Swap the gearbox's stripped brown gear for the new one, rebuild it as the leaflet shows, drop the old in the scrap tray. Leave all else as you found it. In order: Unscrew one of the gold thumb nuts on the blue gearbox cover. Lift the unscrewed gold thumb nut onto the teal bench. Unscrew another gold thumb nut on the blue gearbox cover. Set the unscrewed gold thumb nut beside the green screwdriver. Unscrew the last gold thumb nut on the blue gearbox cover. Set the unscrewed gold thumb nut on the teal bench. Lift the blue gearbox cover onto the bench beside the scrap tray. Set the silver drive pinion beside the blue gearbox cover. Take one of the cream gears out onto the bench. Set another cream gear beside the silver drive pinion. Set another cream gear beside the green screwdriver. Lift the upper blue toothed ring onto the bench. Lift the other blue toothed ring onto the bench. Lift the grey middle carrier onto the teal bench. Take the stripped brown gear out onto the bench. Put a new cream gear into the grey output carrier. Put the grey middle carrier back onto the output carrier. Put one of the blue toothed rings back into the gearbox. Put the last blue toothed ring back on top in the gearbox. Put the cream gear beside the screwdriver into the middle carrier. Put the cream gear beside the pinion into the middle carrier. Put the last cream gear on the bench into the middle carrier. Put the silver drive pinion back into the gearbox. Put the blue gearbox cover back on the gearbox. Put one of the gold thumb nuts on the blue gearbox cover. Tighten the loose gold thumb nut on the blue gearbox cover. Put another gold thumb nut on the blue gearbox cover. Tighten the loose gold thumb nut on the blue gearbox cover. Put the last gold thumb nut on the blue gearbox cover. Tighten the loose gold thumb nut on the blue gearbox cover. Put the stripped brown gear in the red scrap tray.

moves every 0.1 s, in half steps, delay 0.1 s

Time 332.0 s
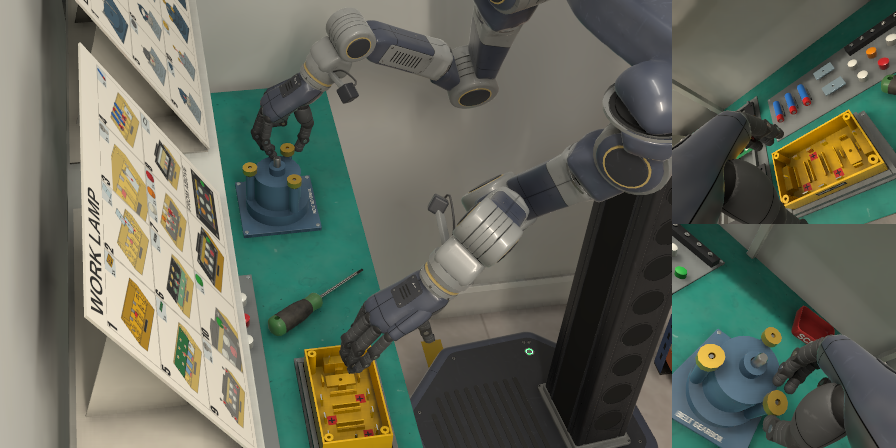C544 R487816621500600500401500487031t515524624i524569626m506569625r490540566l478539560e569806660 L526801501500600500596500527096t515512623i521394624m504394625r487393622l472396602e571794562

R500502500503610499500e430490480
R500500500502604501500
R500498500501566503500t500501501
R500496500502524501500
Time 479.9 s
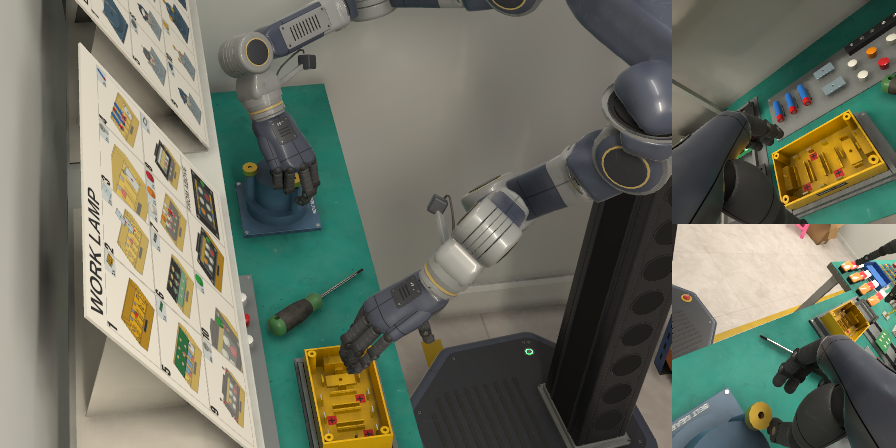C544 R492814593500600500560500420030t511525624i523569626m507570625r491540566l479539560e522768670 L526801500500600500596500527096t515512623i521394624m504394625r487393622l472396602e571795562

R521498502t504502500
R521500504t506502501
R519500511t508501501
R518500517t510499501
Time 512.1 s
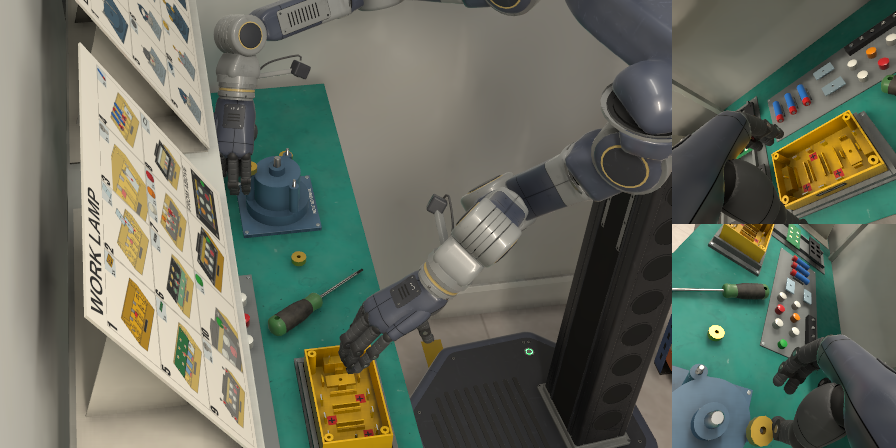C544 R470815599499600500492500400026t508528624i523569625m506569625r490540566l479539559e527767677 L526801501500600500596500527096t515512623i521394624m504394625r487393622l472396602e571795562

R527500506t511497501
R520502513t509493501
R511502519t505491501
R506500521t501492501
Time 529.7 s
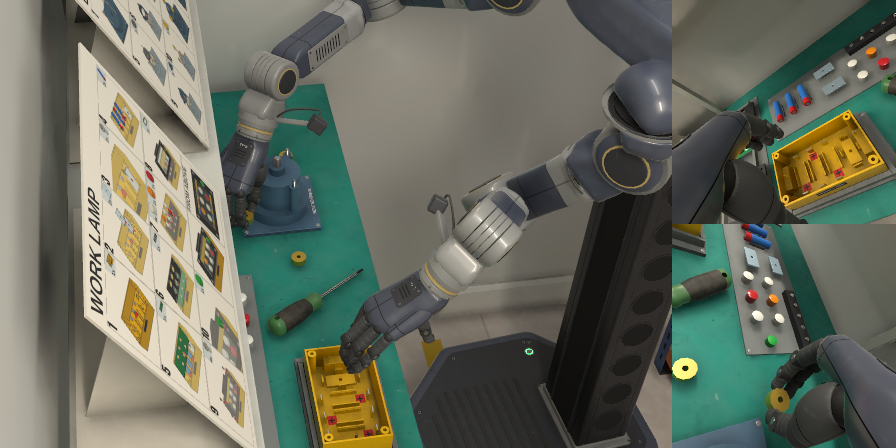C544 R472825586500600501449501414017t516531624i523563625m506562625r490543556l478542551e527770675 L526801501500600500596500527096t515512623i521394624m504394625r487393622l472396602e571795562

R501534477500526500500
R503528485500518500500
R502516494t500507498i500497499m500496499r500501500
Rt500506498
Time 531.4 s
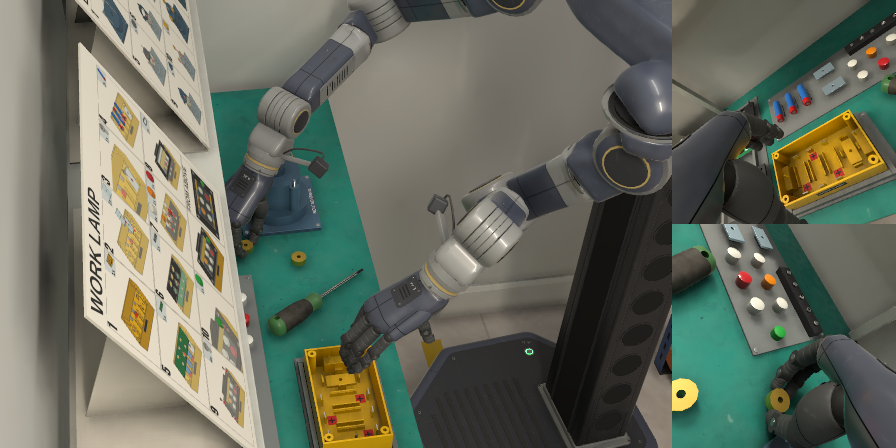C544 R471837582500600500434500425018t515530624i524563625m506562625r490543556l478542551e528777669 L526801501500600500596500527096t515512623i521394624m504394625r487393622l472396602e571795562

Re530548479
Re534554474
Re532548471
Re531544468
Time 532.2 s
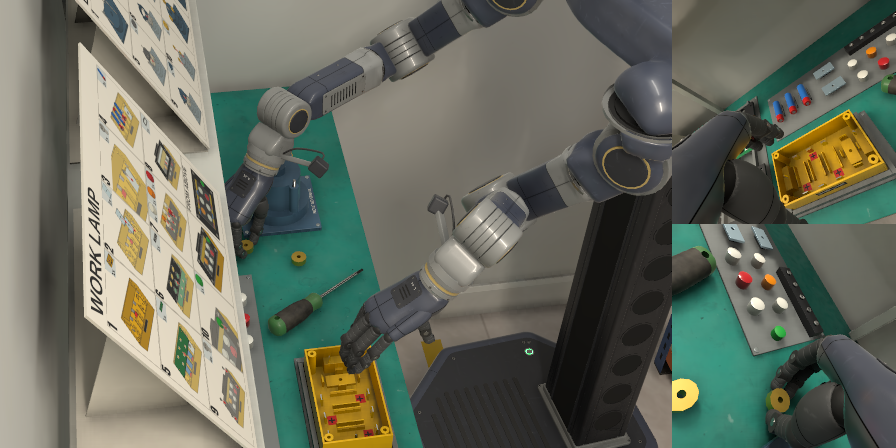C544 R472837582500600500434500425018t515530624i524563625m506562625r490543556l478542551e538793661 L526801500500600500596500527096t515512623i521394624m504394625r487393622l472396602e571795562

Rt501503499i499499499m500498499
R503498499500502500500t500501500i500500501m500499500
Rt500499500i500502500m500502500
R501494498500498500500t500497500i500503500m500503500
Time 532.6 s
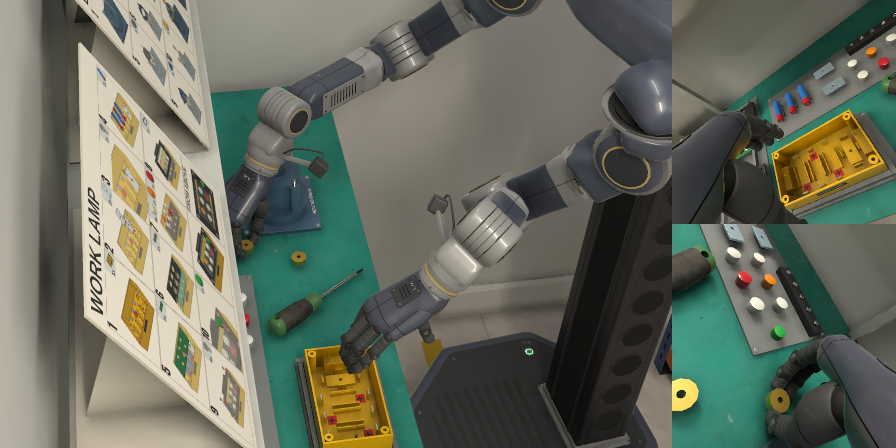C544 R472837582500600500434500425019t516529624i524563625m506563625r490543556l478542551e538793661 L526801501500600500596500527096t515512623i521394624m504394625r487393622l472396602e571795562

R501486498t500496500i500504500m500504500
R502476501t500492500i500508500m500509500r500499502l500499501
R502476501r500500504l500498505
R502480501r500499504l500499504
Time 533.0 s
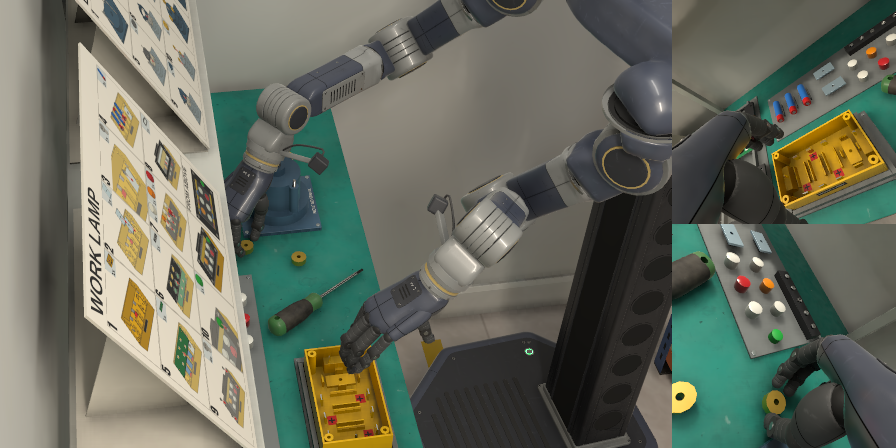C544 R471835582500600500435500424025t516526624i524567625m506566625r490543556l478542551e538792662 L526801501500600500596500527096t515512623i521394624m504394625r487393622l472396602e571795562

R505472503r500497504l501498504
R506456509r500497504l501499504
R512440522r500499504l501499504
R521432538r500500504
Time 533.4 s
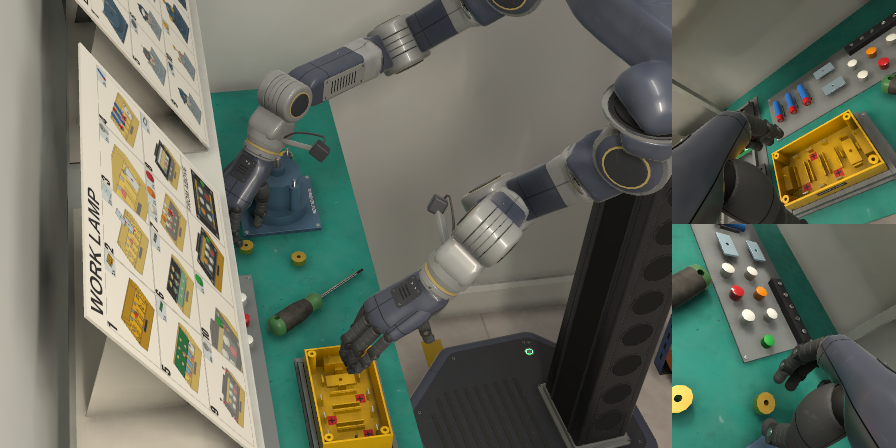C544 R472828583500600500435500424037t515520624i524573625m506573625r490540562l479539556e537790663 L526801500500600500596500527096t515512623i521394624m504394625r487393622l472396602e571795562

R526434551r500500502
R531438559r500500502l500500501e521488540
R531444562e523486542
R531452562
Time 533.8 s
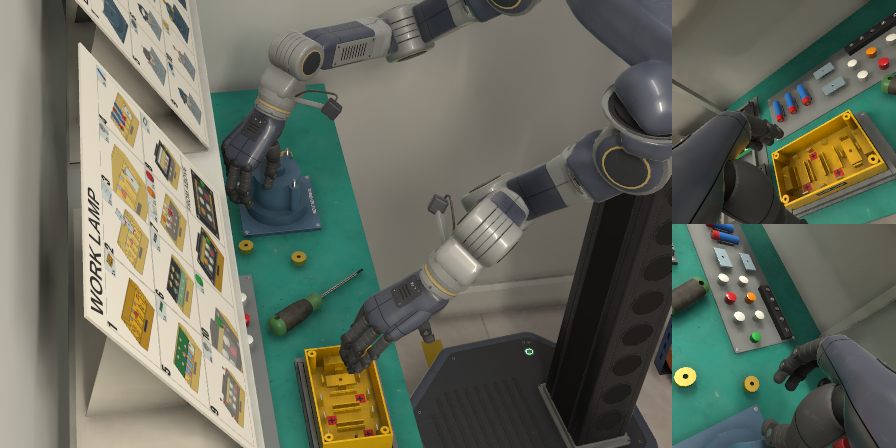C544 R477813594500600500434500425038t515520624i524573625m506573625r490540565l479539559e540788670 L526801501500600500596500527096t515512623i521394624m504394625r487393622l472396602e571794562

R531466559
R528480555
R519500537
R511516517
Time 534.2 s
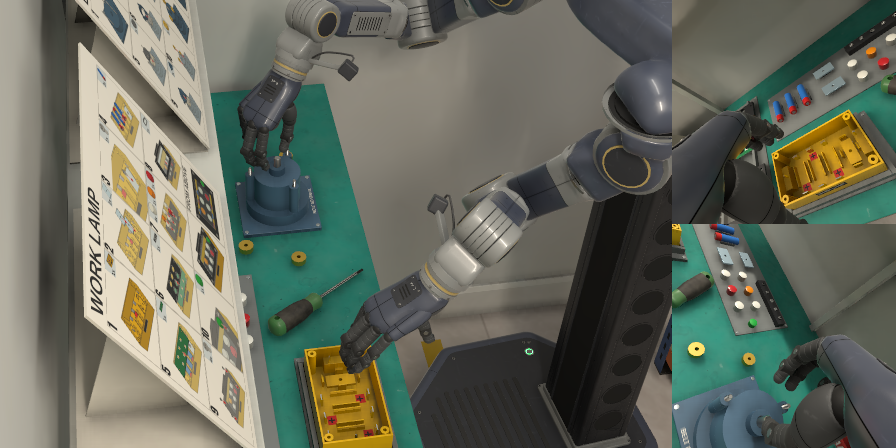C544 R483806607500600500434500424038t515520624i524573625m506573625r490540566l479539559e548788677 L526801501500600500596500527096t515512623i521394624m504394625r487393622l472396602e571794562

R505514503
hold
hold
hold
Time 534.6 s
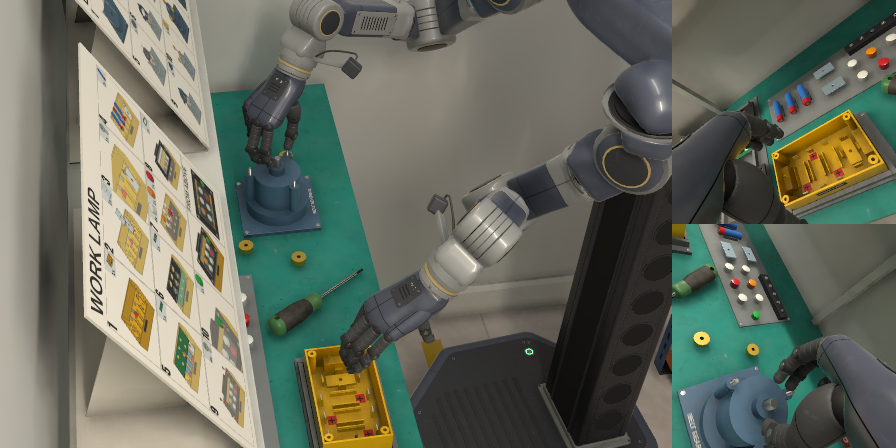C544 R484808609500600500435500424038t515520624i524573625m506573625r490540566l479539559e551790677 L526801501500600500596500527096t515512623i521394624m504394625r487393622l472396602e571794562

R503516499
R504530498
R504534498
R501528498
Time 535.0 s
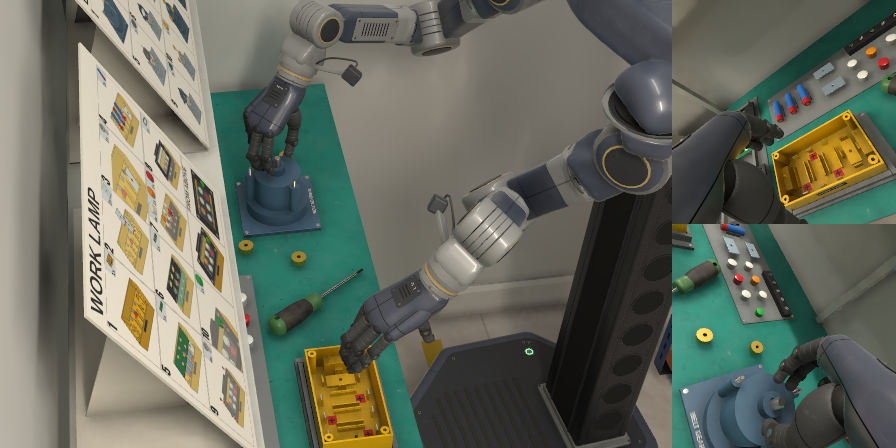C544 R484813609501600500435500424038t515520624i524573625m506573625r490540566l479539559e552791677 L526801501500600500596500527096t515512623i521394624m504394625r487393622l472396602e571794562

R501516498
hold
hold
R503498499
Rt500503500i500496500m500496500e498496506
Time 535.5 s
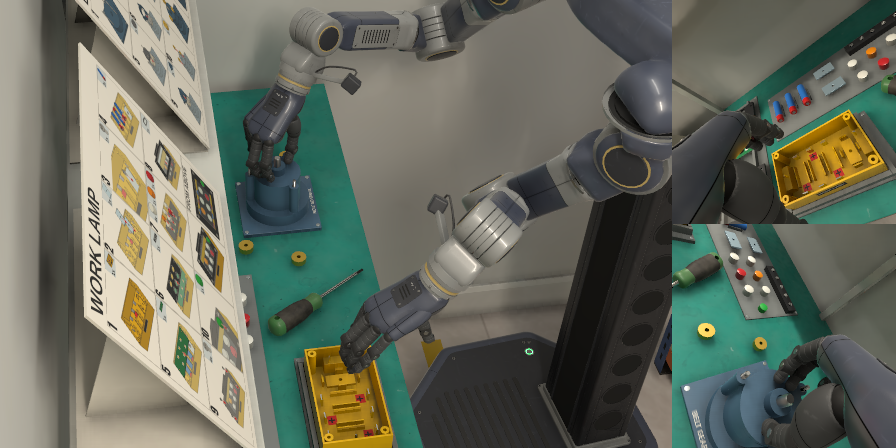C544 R484816609500600500435500424038t515520624i524573625m506573625r490540566l479539559e554793675 L526801501500600500596500527096t515512623i521394624m504394625r487393622l472396602e571794562

Rt500504500
Ri500496500m500495500
Rt499504500i500496500m500495500
Ri500496500m500495500
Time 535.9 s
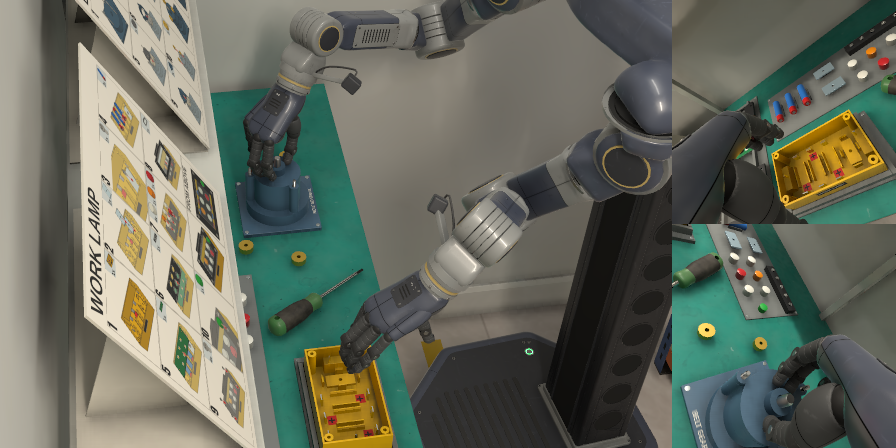C544 R484816609500600500435500424030t516524624i524569625m506569625r490540566l479539559e554792676 L526801501500600500596500527096t515512623i521394624m504394625r487393622l472396602e571794562

Rt500503500i500496500m500495500
Rt500503500i500495500m500495500
Rt500504500m500500501
Rt500499500i500495500m500501500
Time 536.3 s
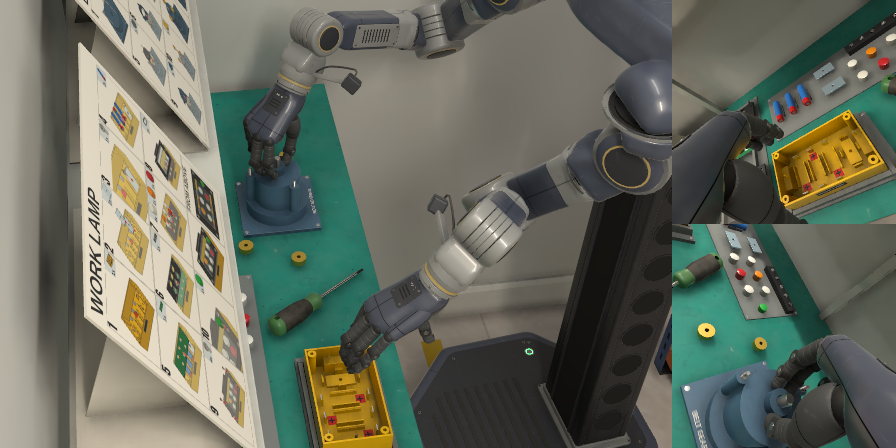C544 R484816609500600500435500424022t515526624i524563625m506564626r490540566l479539559e554792676 L526801501500600500596500527096t515512623i521394624m504394625r487393622l472396602e571794562

Rt500503500i499499500m500497499
Rt501511497i499496498m500493497r500500498l500501498
Rt501513497i499495498r500500497l501500497
R503496499t501514496i499494498m500493497l501501497
R503482499t501514496r500500497l501501497
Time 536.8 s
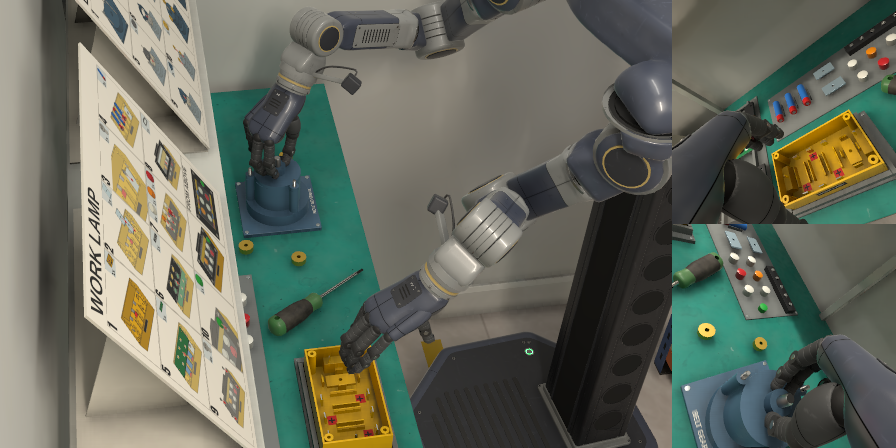C544 R484816609500600500435500424020t515528624i524562625m507563625r490540564l479539557e554792676 L526801501500600500596500527096t515512623i521394624m504394625r487393622l472396602e571794562

R501468498t501515496i499493498m499492497r500500497
R501456498l500500498
R503448499t501515496m499491497r500500497l500500498
R503452499t501518495i498492498l500500498
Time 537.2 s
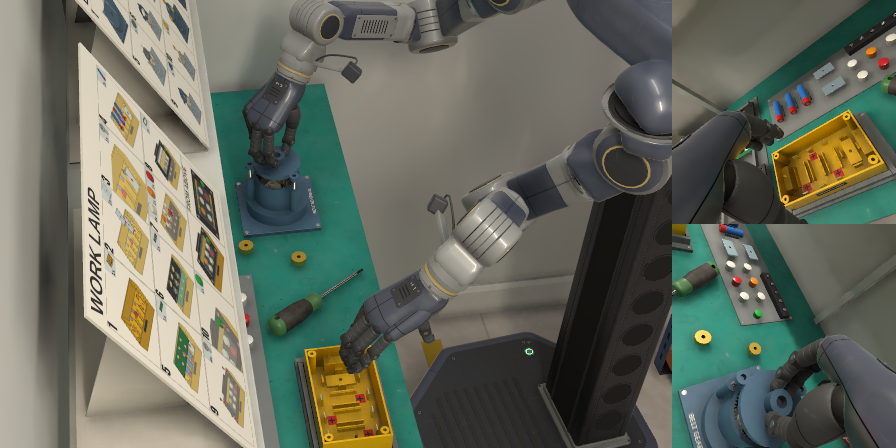C544 R484809609500600500434500424019t515528624i524562625m506563625r490540561l479540555e551790677 L526801501500600500596500527096t515512623i521394624m504394625r487393622l472396602e571794562

R501462498t502520494i498491497m500490496r500501497l500501498
R497474501500504500500t502521494m500489496l500501498
R491484506500508500500r500501498
R477496513500512500500l500501499
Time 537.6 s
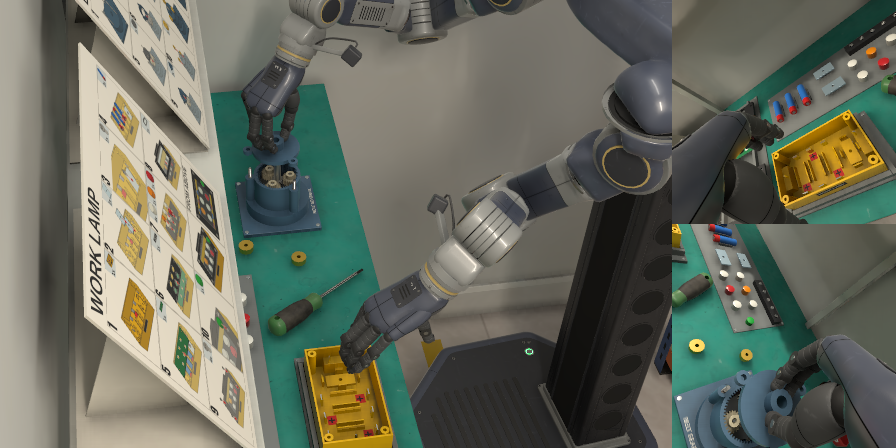C544 R483802609500600500433500426019t515529624i524561625m506563626r490541558l479541552e547787678 L526801501500600500596500527096t515512623i521394624m504394625r487393622l472396602e571794562

R465504520500518500500
R458510523502520501500m499489495r499501499e493494503
R456512523501522503500e493494500
R455516525499522502500e492498497
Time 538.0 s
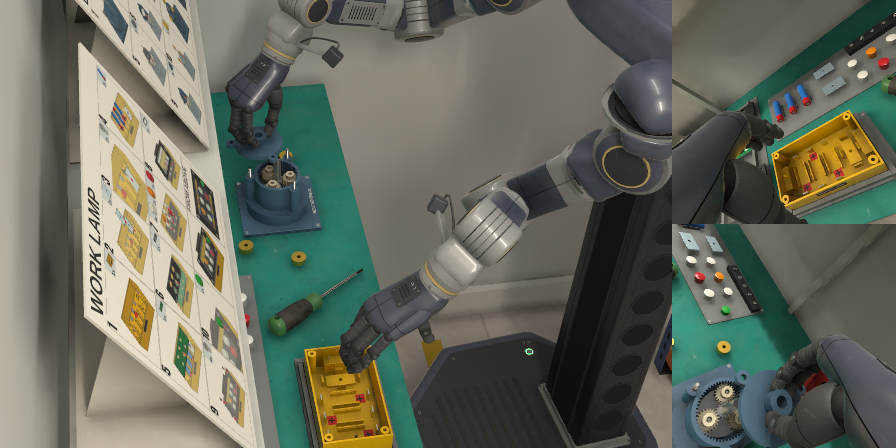C544 R475803614500600500424501435019t515529624i524561625m506563626r490542557l478542551e545786678 L526801501500600500596500527096t515512623i521394624m504394625r487393622l472396602e571794562

R451520527500524500500
R440526532502528501500
R432536537502534501500
R436554535500534500500
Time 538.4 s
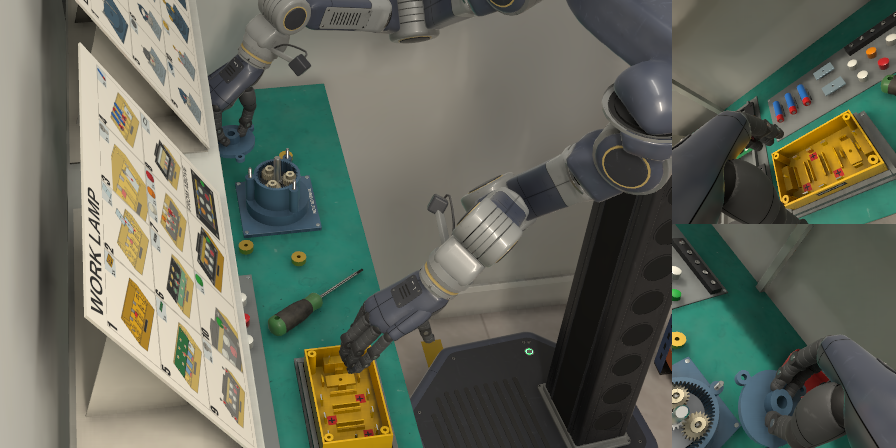C544 R462809620500600500412501452019t515529624i524561625m506563625r490542556l478542551e543785677 L526801501500600500596500527096t515512623i521394624m504394625r487393622l472396602e571795562

R447570529499532502500
R466576518501526503500e507520478
R486574507501518503500e512520482
R496556502501510503500
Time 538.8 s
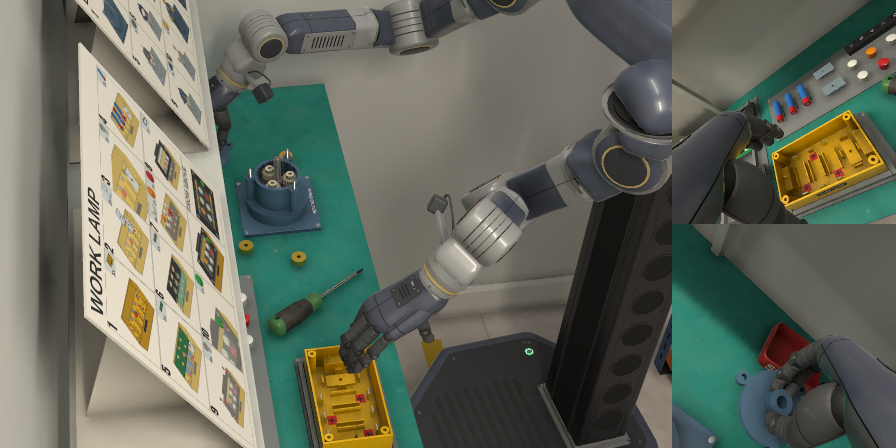C544 R452822626501600500405501470019t515529624i524561625m506563625r490542556l478542551e542788673 L526801501500600500596500527096t515512623i521394624m504394625r487393622l472396602e571794562

R503538499502506501500
R504516498t501520493r500501499
hold
hold
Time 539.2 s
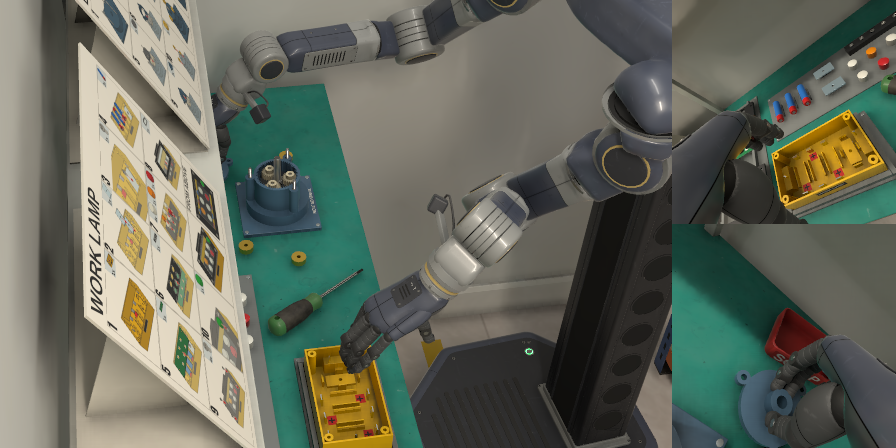C544 R452832626500600500403500476019t515529624i524561625m506563625r490542556l478542551e545791670 L526801501500600500596500527096t515512623i521394624m504394625r487393622l472396602e571794562

hold
hold
R501506498
R501514498
R502516497
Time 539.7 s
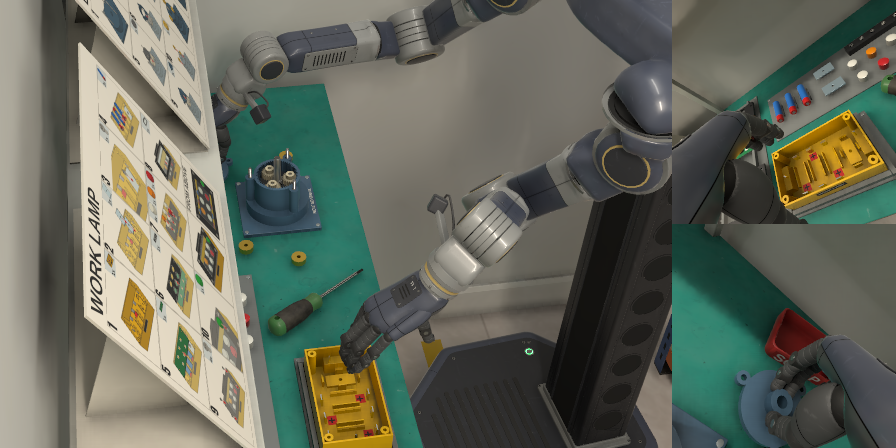C544 R451832626500600500403500476019t515529624i524561625m506563625r490543556l478542551e545791670 L526801501500600500596500527096t515512623i521394624m504394625r487393622l472396602e571794562

R502512497
R503506499
hold
hold
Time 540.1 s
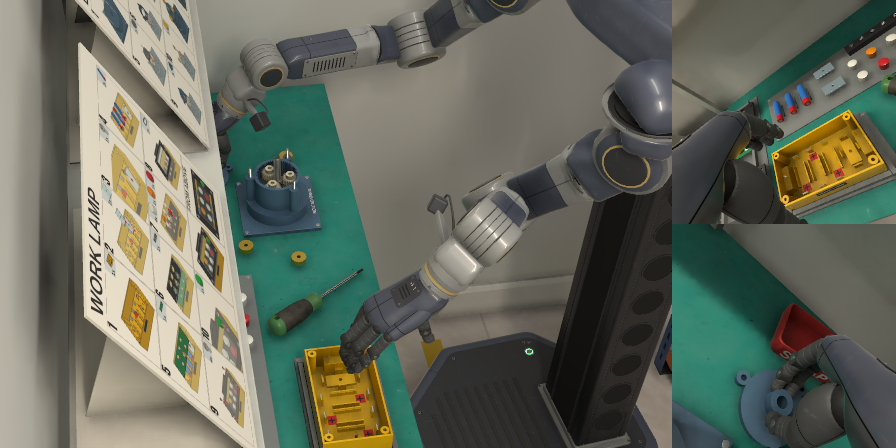C544 R451835626500600500403500476018t515529624i524561625m506563625r490543556l478542551e545792669 L526801501500600500596500527096t515512623i521394624m504394625r487393622l472396602e571794562

R501498498500502500500t500515496i499493498m500492497
Rt500505499i500498499m500497499
Rt500499500i500501500m500501500
R503494499t500498500i500502500m500502500
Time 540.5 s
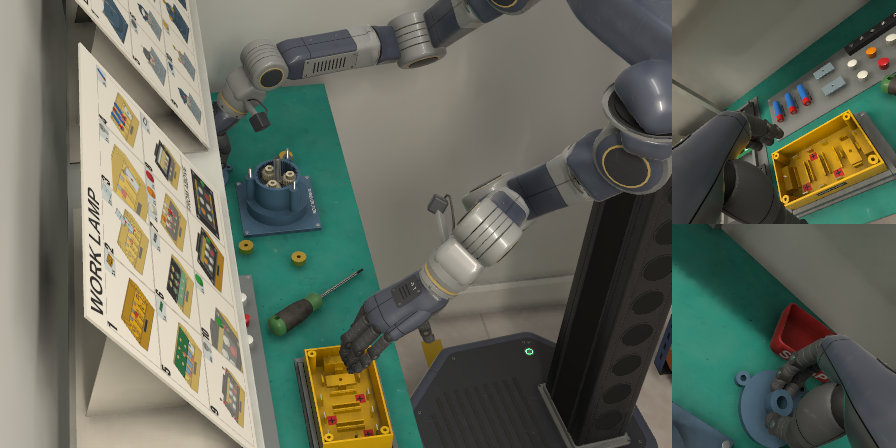C544 R451835626500600500403500476020t514527624i524561625m506563626r490543556l478542551e545792669 L526801501500600500596500527096t515512623i521394624m504394625r487393622l472396602e571794562

R503484499500498500500t500497500i500503500m500503500
R503476499t500496500i500504500m500504500
R503474499t500493500i500509500m500508500r500498504l501498502
R503476499t501495500i500508500r500499504l500499503
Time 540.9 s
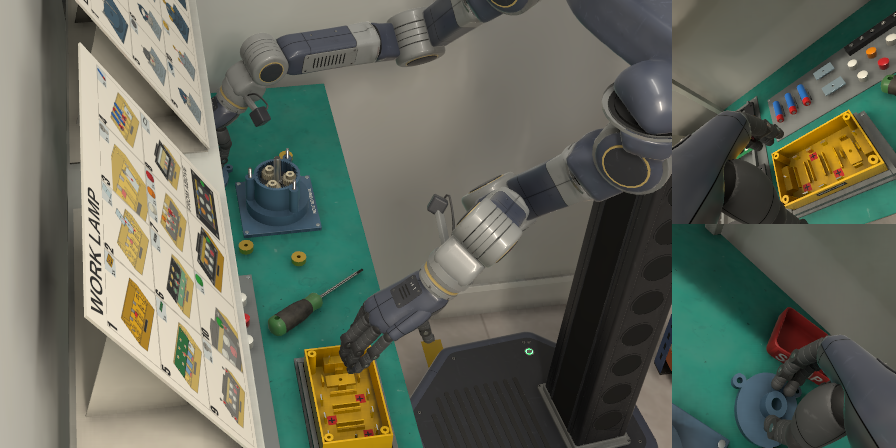C544 R451832626500600500403500475028t514524624i524565625m506567626r490543556l478542551e545792670 L526801501500600500596500527096t515512623i521394624m504394625r487393622l472396602e571794562

R501484498i500506500r500498507l501498506
hold
Rr500500504l500500503
R503498499r500500502l500500502
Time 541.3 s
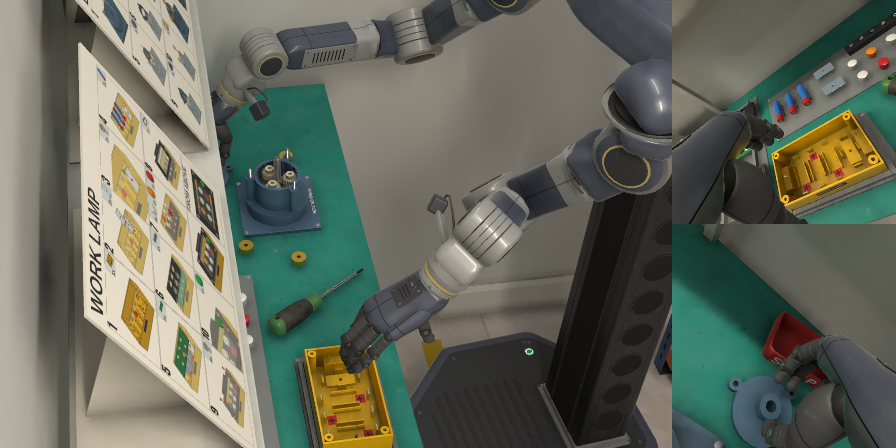C544 R451830626500600500403500476038t515520624i524573625m506573626r490540563l479539557e544791670 L526801501500600500596500527096t515512623i521394624m504394625r487393622l472396602e571794562

Rt500501500r500500502
Rt500497501i499505502m500496498
Rt500487502i497516502m499482487
Rt500476500i495526500m499473469
Rt500473498i493526497m500475460r500500501l500500501
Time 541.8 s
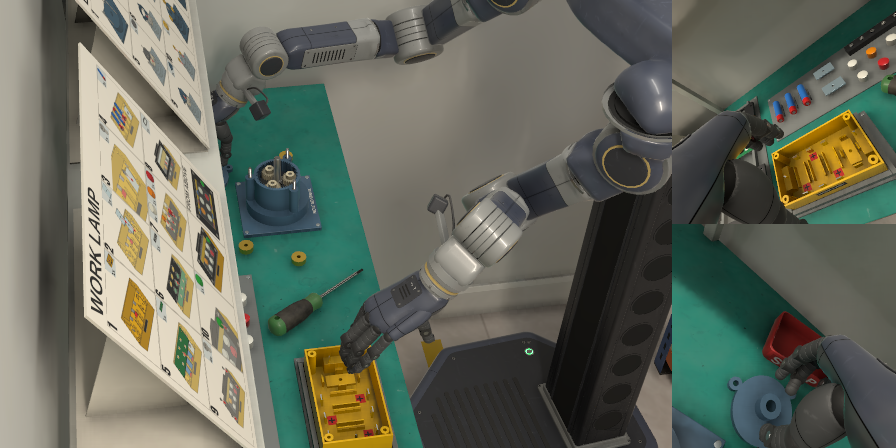C544 R451830626500600500403500476045t515512626i522583627m505561618r490540565l479539559e544791670 L526801501500600500596500527096t515512623i521394624m504394625r487393622l472396602e571794562

Rt500480497i494517496m501488466
hold
Rm501499492
Rm500500495
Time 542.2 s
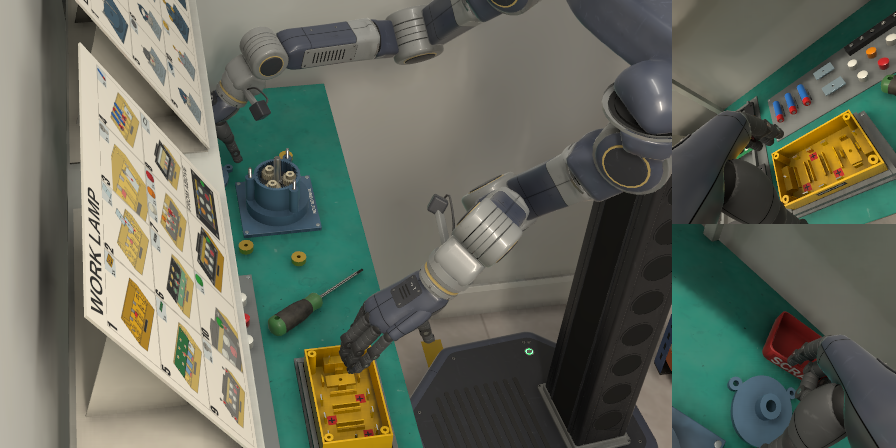C544 R451830626500600500403500476070t515489623i515605624m506543578r490540566l478539559e544791670 L526801501500600500596500527096t515512623i521394624m504394625r487393622l472396602e571794562

Rt500504501i500497501
R507494497t500514501i500483502
R513488494t500516501i500482502
R522480488t500513500i500485501
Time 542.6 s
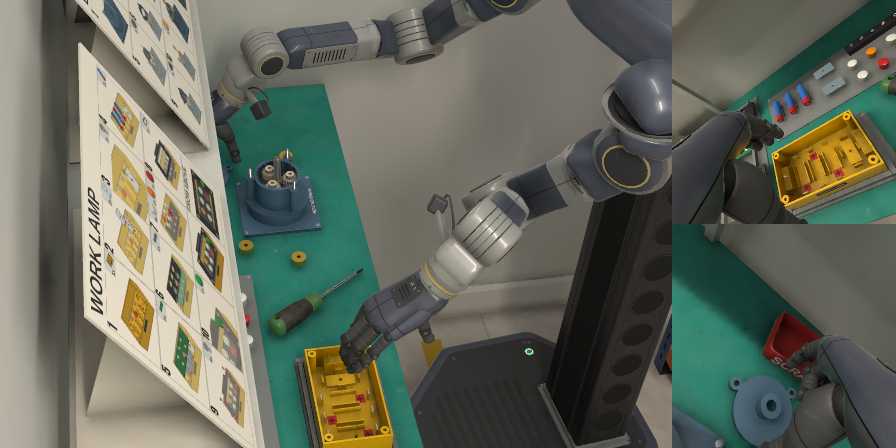C544 R452829626500600500403500476057t515497625i515595625m506543574r490540566l478539559e544791670 L526801501500600500596500527096t515512623i521394624m504394625r487393622l472396602e571794562

R530474484t500511500i500488500
R540468479t500514500i500488500e510502507
R547462476t500514500i500489500
R551456474t500511500i500488500
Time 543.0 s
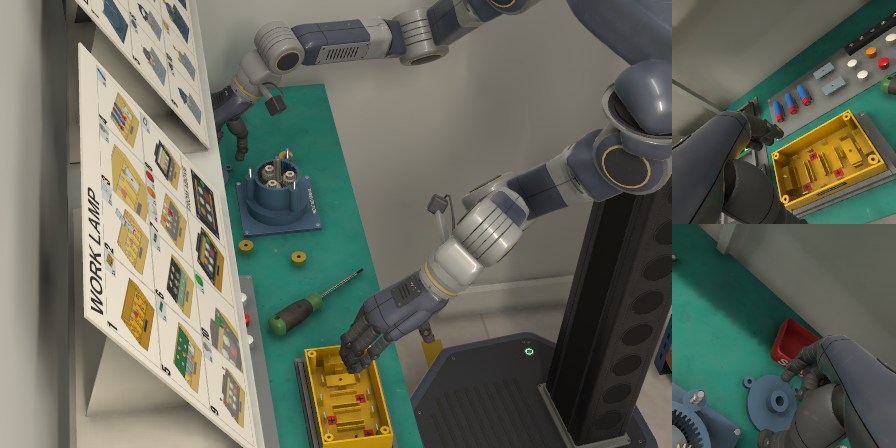C544 R459823622500600500403500476033t515513625i515578626m506543574r490540566l478539559e547792671 L526801501500600500596500527096t515512623i521394624m504394625r487393622l472396602e571794562

R552454472500498500500t500509500i500488500
R552458472t500508500i500494500
R547462476t500508500i500494500
R540466479t500503499i500494499r500500499
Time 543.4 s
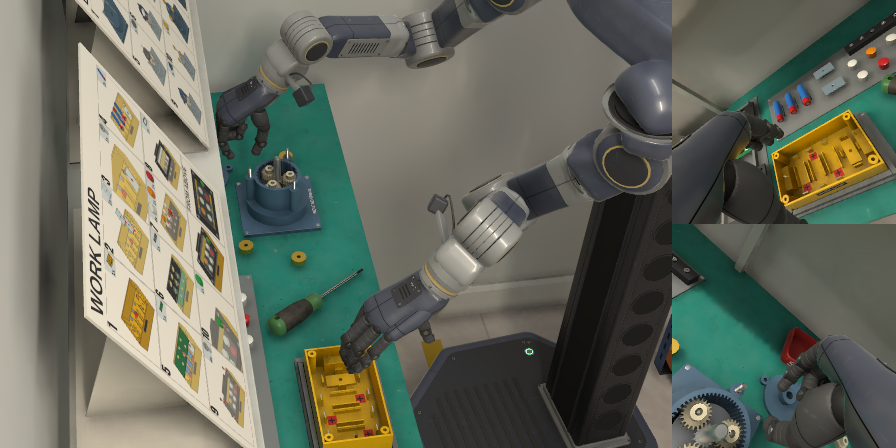C544 R470814616499600500403499475016t515524625i516567626m506543574r490540566l478539559e549794671 L526801501500600500596500527096t515512623i521394624m504394625r487393622l472396602e571794562

R535470480t500500499i500498500r500499500
R533474483t500502499i500497499r500499500
R533476483t501511498i501491497m500500498r500500498l501500498
R533478483t500502501i499501500m500501500r500501500l501500500e493494503
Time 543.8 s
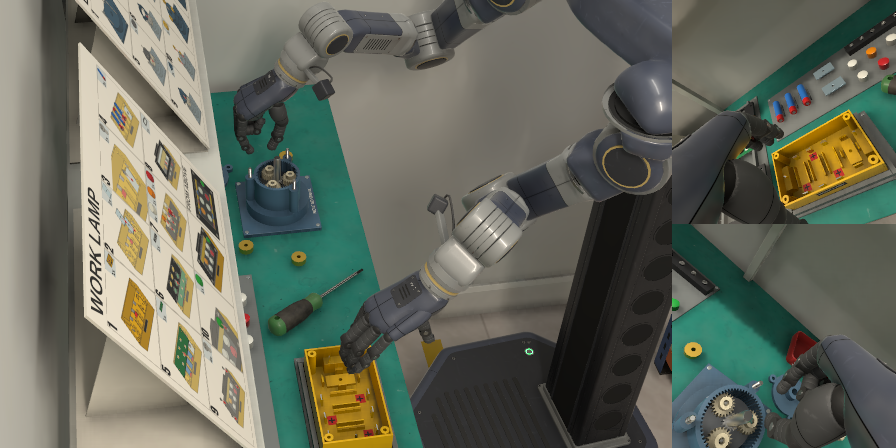C544 R477808613500600500403500475011t515527624i516563625m506543574r490540566l478539559e549794670 L526801501500600500596500527096t515512623i521394624m504394625r487393622l472396602e571794562

R533482483500498500500t500503500i500496499m500500499r500501500
R526492486t499496502i499506502m500500501r500500501
R518502491t500498501
R511504495
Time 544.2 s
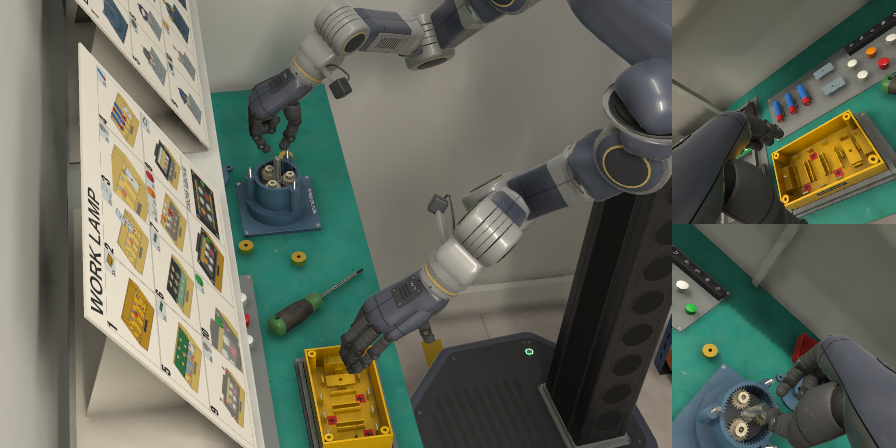C544 R483805609499600500403499474007t515530624i516561625m506543574r490540566l479539559e549794670 L526801501500600500596500527096t515512623i521394624m504394625r487393622l472396602e571794562

hold
hold
R504514498
R504528498
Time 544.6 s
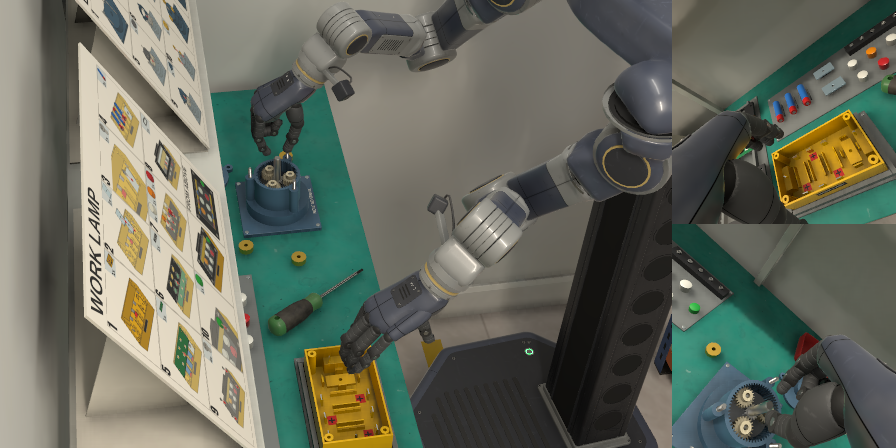C544 R484806609500600500403500474009t515529625i515564626m506543574r490540566l479539559e550794670 L526801501500600500596500527096t515512623i521394624m504394625r487393622l472396602e571794562

R503530499
R503526499
R503516499
hold
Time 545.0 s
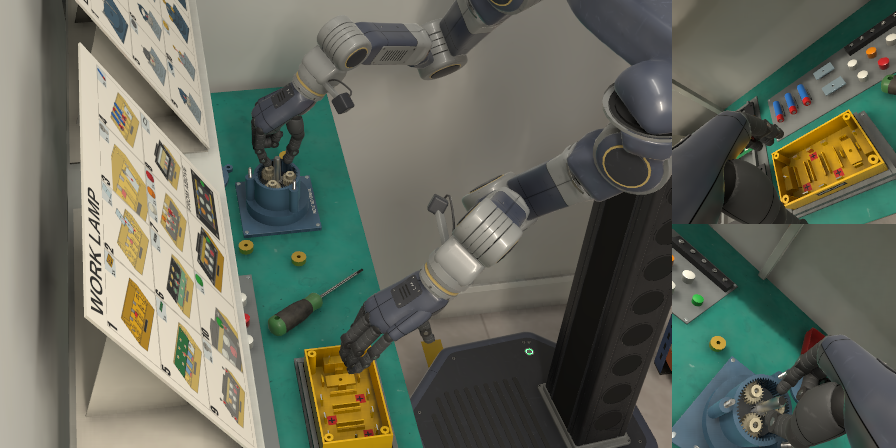C544 R484813609500600500403500474009t515529625i515564626m506543574r490540566l479539559e555797669 L526801501500600500596500527096t515512623i521394624m504394625r487393622l472396602e571794562

R500498500
hold
Rt500506500i501495500
Rt500507500i501494500
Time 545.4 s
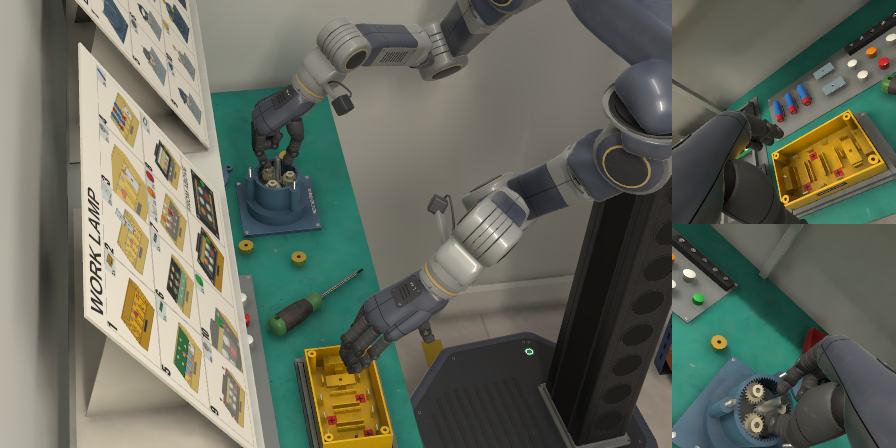C544 R484813609500600500403500474009t515529625i515564626m506543574r490540566l479539559e555798668 L526801501500600500596500527096t515512623i521394624m504394625r487393622l472396602e571794562

Rt500504500i500496500
Rt500506498i500494498m500500499
Rt501510497i501491497m500500497r500500497l500500498
Rt501512496i502490496
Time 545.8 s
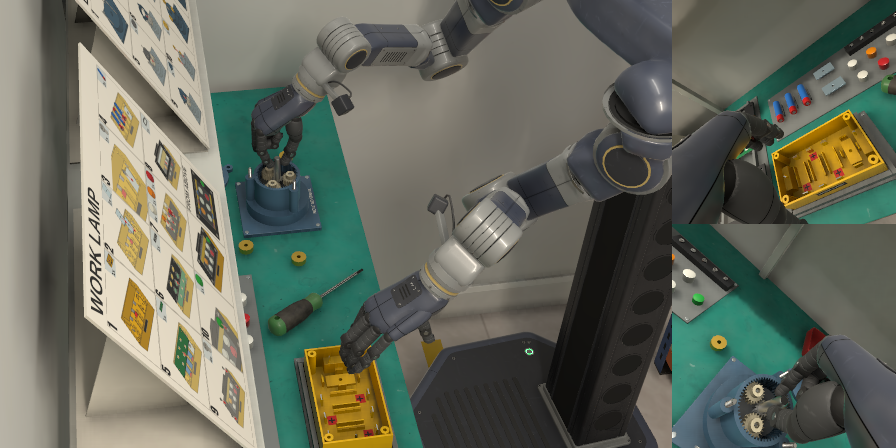C544 R484813609500600500403500474001t515535624i516558625m506543574r490540566l479539559e555798668 L526801501500600500596500527096t515512623i521394624m504394625r487393622l472396602e571794562

R503496499i502490497m500500497r500500497l500500497
R503484499m500500497r500500497
R503468499i501490497m500500497r500500497l501500498
R503460499i501489496m500500497r500500497l501501498
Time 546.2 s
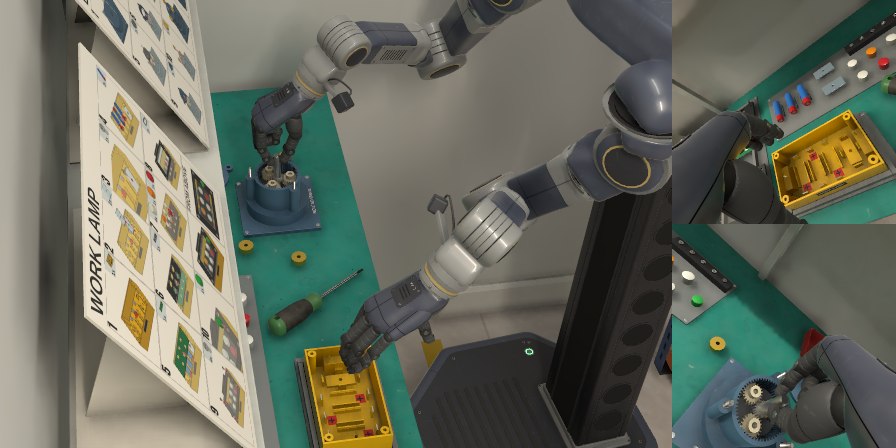C544 R484811609500600500403500474000t516536624i516558625m506544570r490540562l479540556e554797669 L526801501500600500596500527096t515512623i521394624m504394625r487393622l472396602e571794562

R501460498
R501470498m500500497r500501497l500500498e470480509
R496478499500502500500e474484507
R481482497500506500500m500500497l500500498e469482499
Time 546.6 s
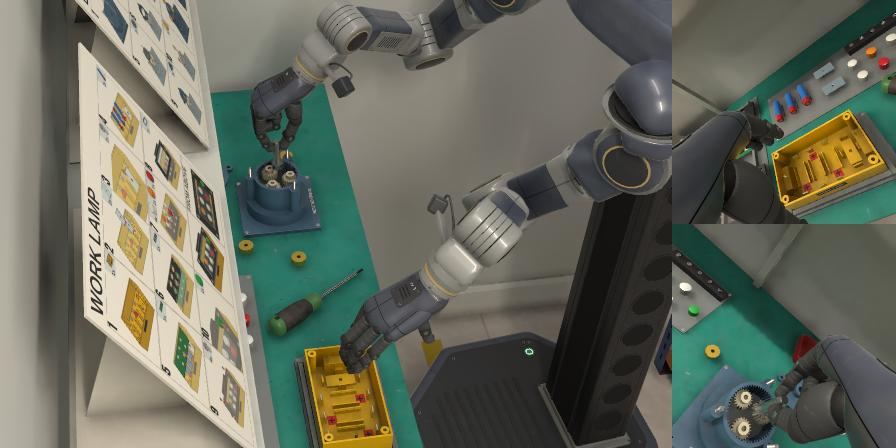C544 R484803609500600500403500474000t515536624i516558625m506544567r490540559l479540554e548794670 L526801501500600500596500527096t515512623i521394624m504394625r487393622l472396602e571795562

R464484496500508500500
R456486495500510500500m500501498r499501498l500501498
R451490494500510500500
R450492493500510500500
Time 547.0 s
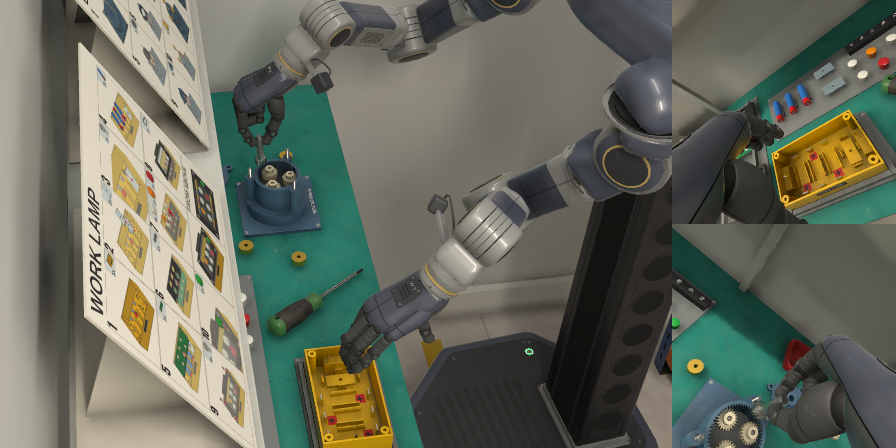C544 R477801608500600500402500480000t515536624i516558625m506544564r490541557l479540552e541789669 L526801501500600500596500527096t515512623i521394624m504394625r487393622l472396602e571794562

R447496493500512500500m500500499r500502499l500501499
R437504494501516503500
R426516492501518503500e462478477
R435546493500518500500e477492477
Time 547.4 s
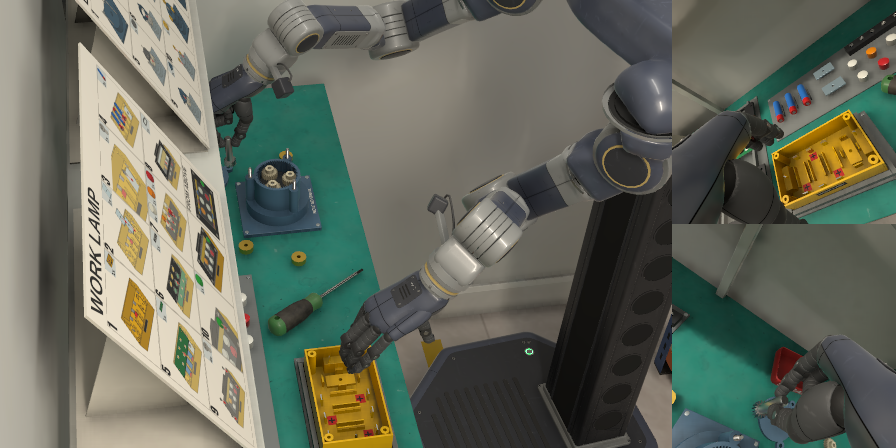C544 R462801607500600500400500491000t515536624i516558625m506545563r490543556l478542551e533785665 L526801501500600500596500527096t515512623i521394624m504394625r487393622l472396602e571794562

R453572495500516500500e496510478
R476584496501512503500e514526483
R494578498501508503500e524528489
R503560499e522522493
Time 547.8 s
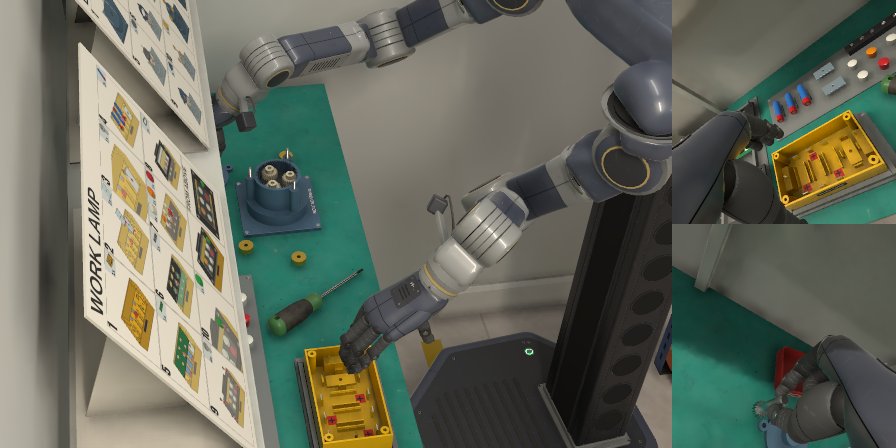C544 R452816605501600500400501501000t515536624i516558625m506545563r490543556l478542551e530786661 L526801501500600500596500527096t515512623i521394624m504394625r487393622l472396602e571795562

R504538501501502503500e515514496
R504518501
R503504499
R501498498
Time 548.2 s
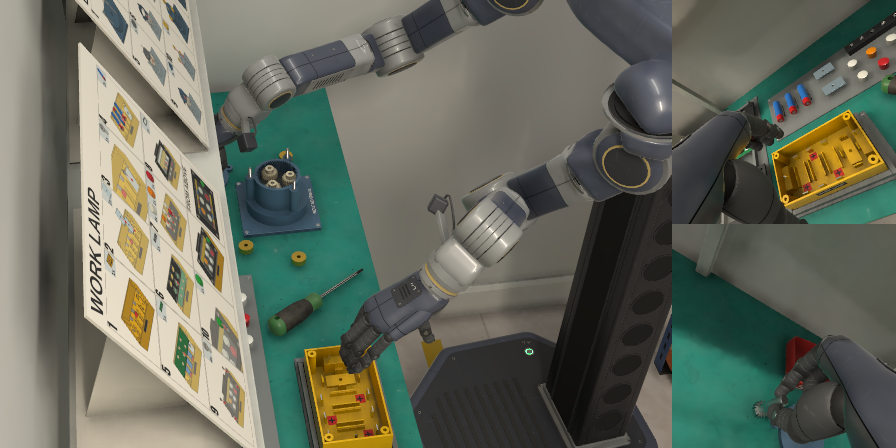C544 R453824606500600500400500503000t515536624i516558625m506545563r490543556l478542551e534789660 L526801501500600500596500527096t515512623i521394624m504394625r487393622l472396602e571794562

hold
R503498499
R504506501501500503500
R506514499503500507500
R504516498
